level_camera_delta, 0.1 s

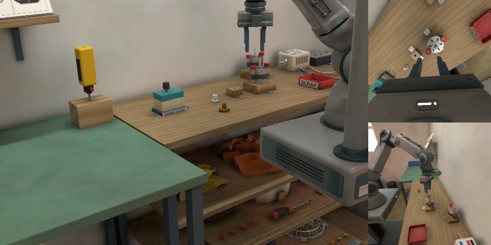R 221 298 1467, 0 100 2, 100 0 -3, 38. Camera 1252, -2 35 94, 100 4 0

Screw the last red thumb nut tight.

R517469468500500500521
